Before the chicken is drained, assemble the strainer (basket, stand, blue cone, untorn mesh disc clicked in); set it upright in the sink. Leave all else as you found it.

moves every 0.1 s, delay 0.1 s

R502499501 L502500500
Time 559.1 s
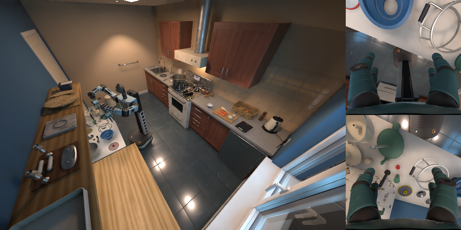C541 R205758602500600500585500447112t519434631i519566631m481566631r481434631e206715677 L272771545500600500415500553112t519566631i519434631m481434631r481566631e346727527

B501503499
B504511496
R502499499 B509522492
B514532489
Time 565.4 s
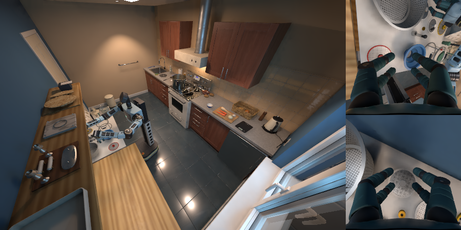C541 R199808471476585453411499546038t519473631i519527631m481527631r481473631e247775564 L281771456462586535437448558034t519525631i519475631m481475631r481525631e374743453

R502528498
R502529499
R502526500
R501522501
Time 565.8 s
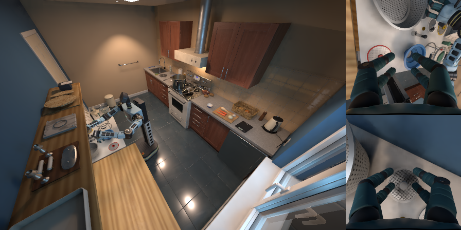C541 R199817470476585453411500546038t519473631i519527631m481527631r481473631e249778563 L281771456462586535437448558034t519525631i519475631m481475631r481525631e374743453

R501515501
hold
hold
hold
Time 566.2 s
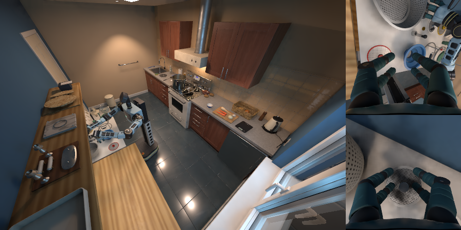C541 R199822470476585453411500546038t519473631i519527631m481527631r481473631e250779563 L281771456462586535437448558034t519525631i519475631m481475631r481525631e374743453

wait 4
R502498501
hold
hold
R501499502
hold
hold
Rt500505500i500495500m500493500r500508500
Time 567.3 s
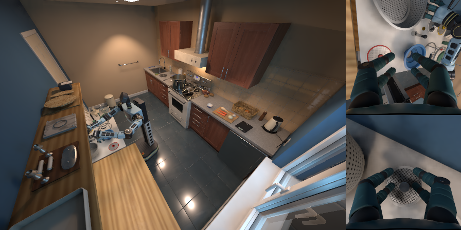C541 R199822470476585453411500546038t519473631i519527631m481527631r481473631e250780563 L281771456462586535437448558034t519525631i519475631m481475631r481525631e374743453

Rm500487499r500513499
Ri500496500m500483495r500517495
Rm500483494r500517494
Rm500484493r500516493
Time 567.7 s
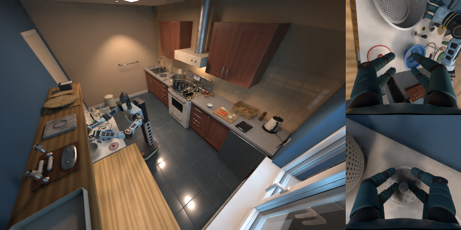C541 R199822470476585453411500546029t519477631i519523631m481515629r481485629e250780563 L281771456462586535437448558034t519525631i519475631m481475631r481525631e374743453

Rm500484493r500516493
Rm500484493
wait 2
R501488501
R501475501
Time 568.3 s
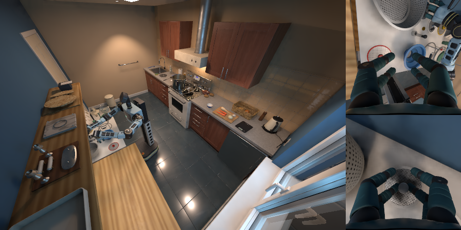C541 R199822470476585453411500546029t519478631i519523631m481513628r481486628e250780563 L281771456462586535437448558034t519525631i519475631m481475631r481525631e374743453

R501457502
R503444503e491480500
R512437507500499500500e488481505
R525438513500497500500
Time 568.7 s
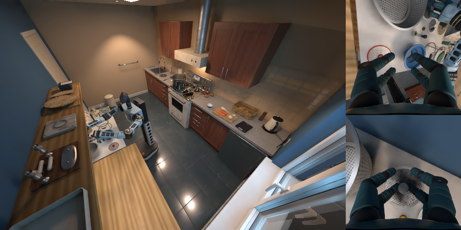C541 R199811470475585453411500546029t519478631i519523631m481513628r481486628e248776564 L281771456462586535437448558034t519525631i519475631m481475631r481525631e374743453

R542452521500494499500 L501499501
R556470528500492499500
R564486532500490499500
R569494534501489499500
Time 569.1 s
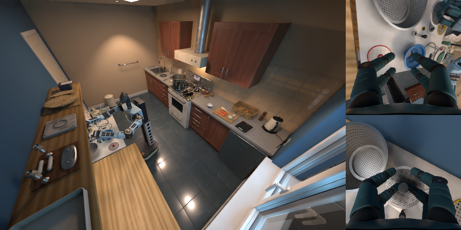C541 R210794475477584451409500542029t519478631i519523631m481513628r481486628e244776570 L281771456462586536437448558034t519525631i519475631m481475631r481525631e374743453

R571499535501489499500
R571500535501489499500
R571501535501489499500e502515524
R571501534501489499500e502513521
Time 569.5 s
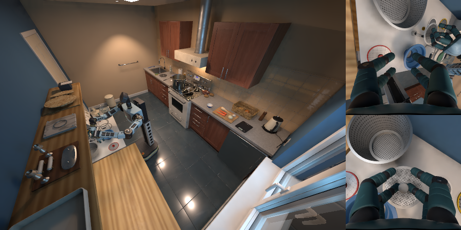C541 R232792486483584448405499531029t519478631i519523631m481513628r481486628e244784581 L281771456462586536437448558034t519525631i519475631m481475631r481525631e374743454

R568504533502490499500
R562507530502492498500
R550509525
R537510518501497499500
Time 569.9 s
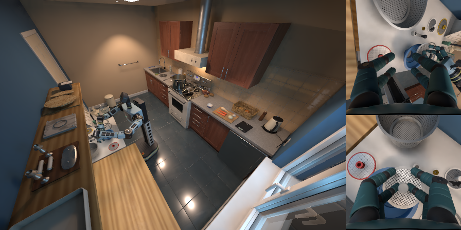C541 R254793496488584447402499521029t519478631i519523631m481513628r481486628e245789588 L281771456462586536437448558034t519525631i519475631m481475631r481525631e374743454

R523507511
hold
R505501503
hold
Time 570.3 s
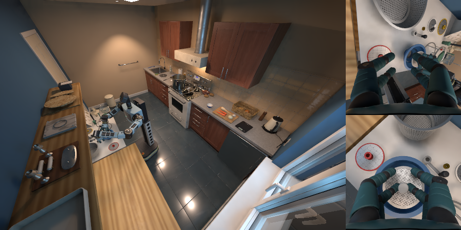C541 R263796501490584447402500518029t519478631i519523631m481513628r481486628e246791590 L281771456462586535437448558034t519525631i519475631m481475631r481525631e374743454

R501500501500500499500
hold
R501505500
R501516500
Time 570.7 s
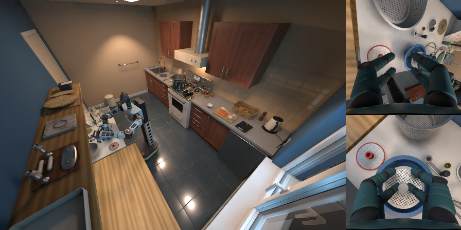C541 R264796501491585448402500518029t519478631i519523631m481513628r481486628e246791590 L281771456462586535437448558034t519525631i519475631m481475631r481525631e374743454

R501526500
R501532500
R501530501
R501524501
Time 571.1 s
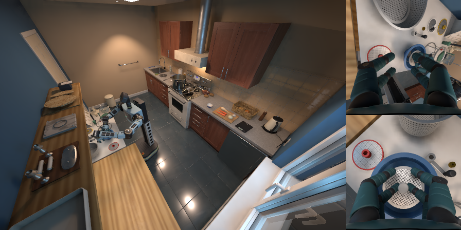C541 R264803501491585448402501518029t519478631i519523631m481513628r481486628e248794593 L281771456462586535437448558034t519525631i519475631m481475631r481525631e374743454

R501518501
R501514501
R501512501
R501511501
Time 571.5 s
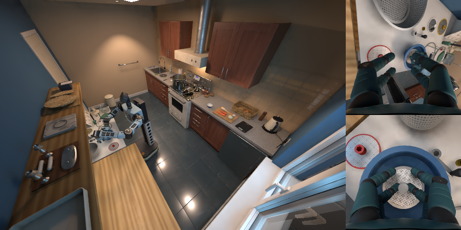C541 R264810501491585448402501518029t519478631i519523631m481513628r481486628e249796596 L281771456462586535437448558034t519525631i519475631m481475631r481525631e374743454

R501511501
R500511501
R500510500
R500510500
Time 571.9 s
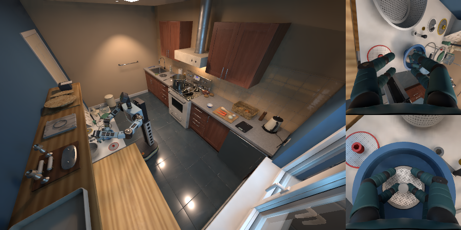C541 R264813501491584447402501518029t519478631i519523631m481513628r481487628e250797597 L281771457462586535437448558034t519525631i519475631m481475631r481525631e374743454

hold
hold
hold
Re498497503
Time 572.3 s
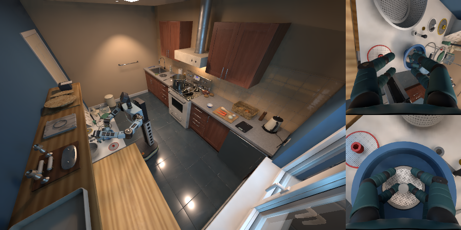C541 R264813501491585447402500518029t519478631i519523631m481513628r481487628e250797597 L281771457462586535438448558034t519525631i519475631m481475631r481525631e374743454

Re488485505
Re479472506
Re475464506
Re475459505
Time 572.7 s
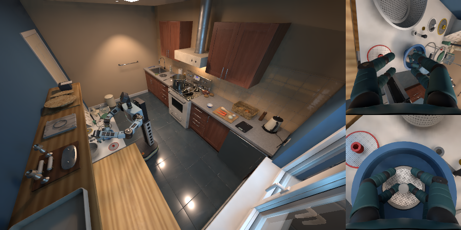C541 R264813501490585448402500518029t519478631i519523631m481514627r481487627e247793598 L281771457462586535438448559034t519525631i519475631m481475631r481525631e374743454

Re477457503
Re480458502
Re485463500
hold
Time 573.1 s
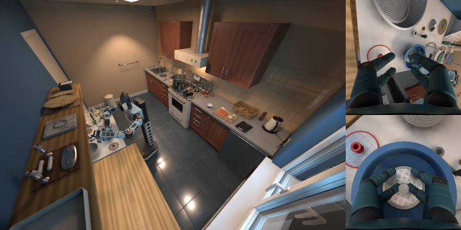C541 R264813501490585448402500518029t519478631i519523631m481514627r481487627e239779598 L281771457462586535437448559034t519525631i519475631m481475631r481525631e374743454

hold
hold
hold
hold
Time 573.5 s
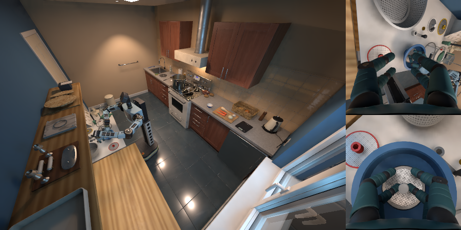C541 R264813501491585448402500518029t519478631i519523631m481514627r481487627e236772598 L281771456462586535438448558034t519525631i519475631m481475631r481525631e374743454

R500499501
R500489501
R500476501e497489497
R501462501e496483494
R502449502
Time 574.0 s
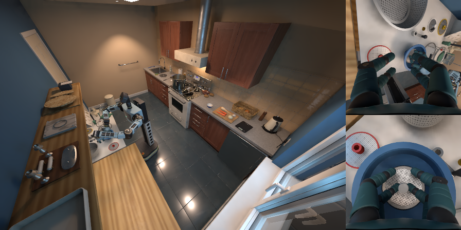C541 R263811500491585448402501518029t519478631i519523631m481513628r481487628e236771598 L280771456462586536437448558034t519525631i519475631m481475631r481525631e374743454

R502440502
R498434505
R492435511500499500500
R481449526500497500500
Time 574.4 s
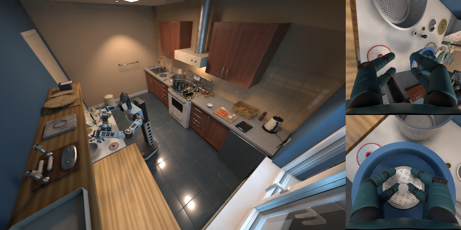C541 R263793501491585447402501519029t519478631i519523631m481513628r481487628e234764596 L281771456462586535437448558034t519525631i519475631m481475631r481525631e374743454

R471467542501496500500
R463484553500495500500
R459494558500495500500
R457500560501495500500
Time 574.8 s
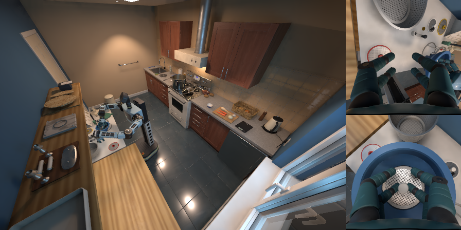C541 R256780512493585447401501515029t519478631i519523631m481513628r481487628e234759608 L281771456462586536437448558034t519525631i519475631m481475631r481525631e374743454

R457501560501495501500
R457502560501495501500
R458502559501495501500
R459503557500495500500
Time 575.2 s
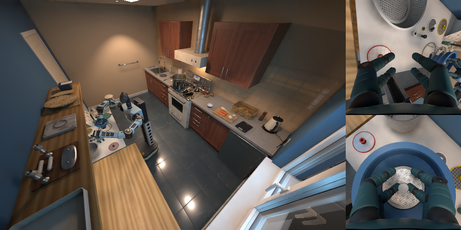C541 R241780531496585447400501509029t519478631i519523631m481513628r481487628e243752634 L280771457462586535437448558034t519525631i519475631m481475631r481525631e374743454

R462504554500496500500e536480538
R468505545500496500500
R476504534
R486503520
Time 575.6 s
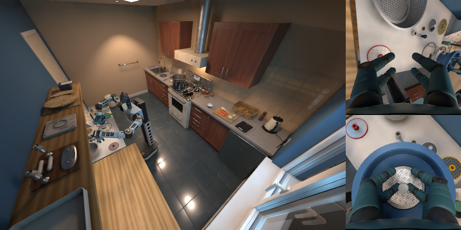C541 R228782548499584446400501504029t519478631i519523631m481513628r481487628e255744649 L281771457462586535437448558034t519525631i519475631m481475631r481525631e374743454

R494501510
hold
hold
R502499501501500501500
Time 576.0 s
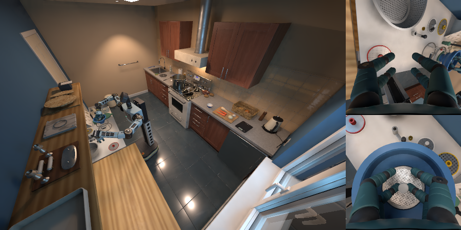C541 R225783553499585447400501502029t519478631i519523631m481513628r481487628e258743651 L280771457462586535437448558034t519525631i519475631m481475631r481525631e374743454

hold
hold
hold
R501499500500500500500
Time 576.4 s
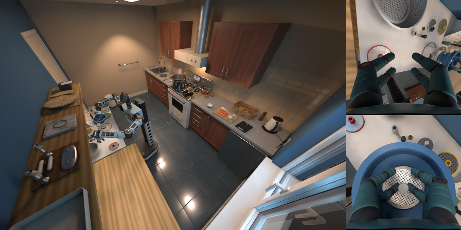C541 R225783553499585447400500502029t519478631i519523631m481513628r481487628e258743651 L280771457462586535437448558034t519525631i519475631m481475631r481525631e374743454

R502500500 L501501500500499500500
R503509498 L498507497499494499500
R504521496 L494516493499487499500
R504535495 L489526488499478498500
R504543495 L485534484498471498500
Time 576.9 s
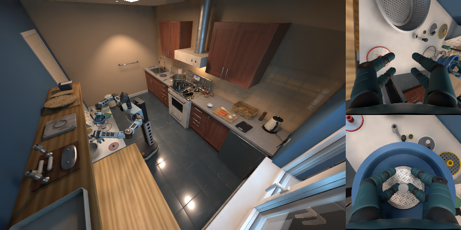C541 R225787552499585447400500502029t519478631i519523631m481513628r481487628e258743651 L279774455461586532432450553034t519525631i519475631m481475631r481525631e374743454

R504541497 L482539482498467499500
R503535499 L481541481499465500500
R503527500 L481541481499465502500e495507500
R502521501e497503498 L482540482500466503500e494506501
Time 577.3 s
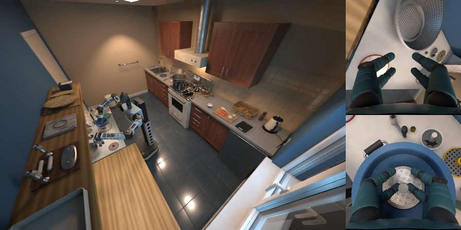C541 R226800551499585447400500502029t519478631i519523631m481513628r481487628e257744650 L273786449454587515417452526034t519525631i519475631m481475631r481525631e374746453

R502517501 L485534485500471503500
R502515501 L489527488500477503500
R502510500 L494516492499485503500
hold
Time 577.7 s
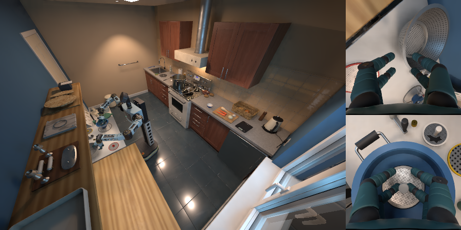C541 R226806551499585447400500502029t519478631i519523631m481514628r481487628e256744650 L267797444449586500414449500034t519525631i519475631m481475631r481525631e372748454

hold
R502501500 L501501499500499500500
hold
L501500500
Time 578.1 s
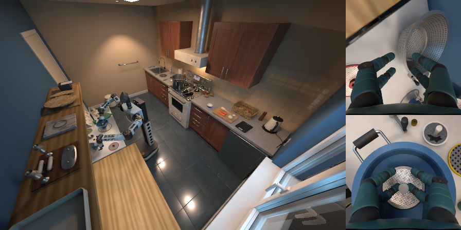C541 R226807551499585447400500502029t519478631i519523631m481514628r481487628e256744650 L267799443448586497414448496034t519525631i519475631m481475631r481525631e371748454

hold
Rm500492497r500507497 L498503499t500495499i500505500m500505500r500495500
Rm500500499r500501500 L493511498
Rt500498500i500502500m500502500r500498500 L489518497t500499500i500501500m500501500r500499500
Rm500503500r500497500 L488521497t500494499i500508498m500508498r500492498
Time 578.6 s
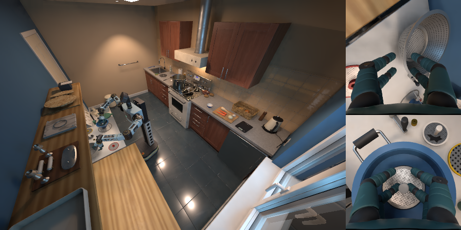C541 R226807551499585447400500502029t519478631i519523631m481514628r481487628e256745650 L266800443449586498414449496027t519522631i519478631m481478631r481522631e370749454

Rt500498500 L488521498t500501500i500501500m500501500r500499500
L489519499t500495499i500509498m500509498r500492498
L492516500t500501501i500498501m500498501r500502501
Rr500498501 L495510500m500498501r500502501
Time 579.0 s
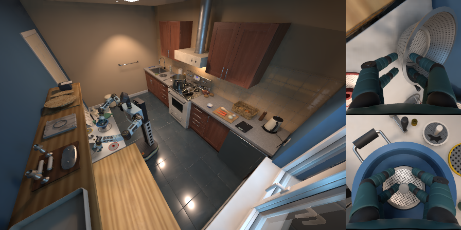C541 R226807551499585447400500502033t519476631i519524631m481516628r481485628e256745649 L261807442449586498414449496021t519520631i519482630m481482630r481518630e365752456

Rm500502501r500497501
Lt500501500
hold
Rm500502502
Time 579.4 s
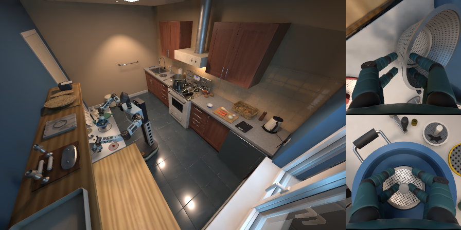C541 R226807551499585447400500502033t519475631i519524631m481516628r481485628e256745649 L260809442449586497414449496024t519520631i519480631m481480631r481520631e363754456

Rt500498500i500502500m500505502r500494502 Lt500495500i500505500m500505500r500495500
R501499500
R501498500t500498500m500506502 Lt500495500i500505500m500505500r500495500
R501498500r500495501 Lt500495500i500505500m500505500r500495500
R501498500 Lt500495500i500505500m500505500r500495500
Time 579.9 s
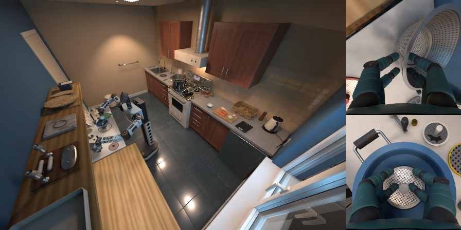C541 R226807551499585447400500502036t519473631i519526631m481519629r481481629e256745649 L260809442449586497414449496014t519515631i519485631m481485631r481515631e363754456

Rr500499500 Lt500495500i500505500m500505500r500495500
Rr500502499 Lt500495500i500505500m500505500r500495500
Rm500500499r500503499 Lt500495500i500505500m500505500r500495500
R501497500m500498499 L502499500t500499500i500505500m500505500r500495500
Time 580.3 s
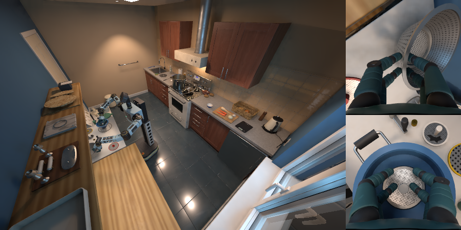C541 R226806551499585447400500502037t519473631i519526631m481521630r481480629e256744650 L260809442449586497414449496003t519509631i519490631m481490631r481510631e363754456

R502490501m500502500r500497501 Lt500498500i500503500m500501500r500497500
R501479502m500504501r500494502 Lt500487494i500517491m500518491r500483491
R500463504i500501500m500505501r500493502 Lt500476486i500531478m500532478r500469478
R497449507500498501500m500504501 Lt500470479i500540466m500541465r500460466
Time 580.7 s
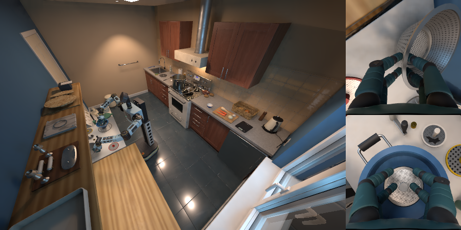C541 R226803552499585447400500502037t519473631i519526631m481523630r481477630e256744650 L260809442449586497414449496000t518508631i519493631m481492631r481507631e363754456

R489446514499488507500m500503501r500497501 Lm500539466r500462467
R479450521498476514500 L502497501500499502500t500472480i500538468m500538467
R468459528498464521500 L502488501500499506500m500538468r500462467
R459467533497456526500m500501500r500499500 L502477501500500510500
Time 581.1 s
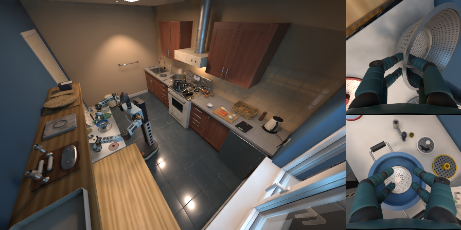C541 R221786556499584446401491487038t519473631i519527631m481526631r481474631e259743652 L260809442448586497415448496000t518506631i519494630m481494630r481506631e363754456

R455473537497452529500 L503465500499500512500
R453475538497451530500 L503455500499500511500
R452476539496451531500 L503442500500500508500i500537469m500537469
R452477539496451532500 L502435502
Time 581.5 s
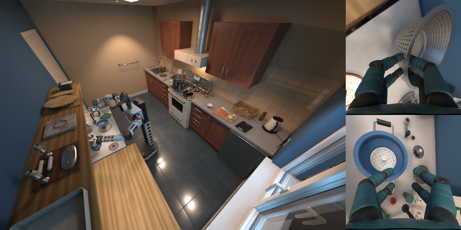C541 R206777568502582443428462442038t519473631i519527631m481527631r481473631e259744652 L260798442439579496421439496000t518507631i519494630m481494630r481507631e369751454

R453479538496453532500 L501432510500501503500
R456480536496456530500 L500435522500503502500
R465483530496463526500 L498450539500506501500
R474487522497472520500 L496468554500509501500
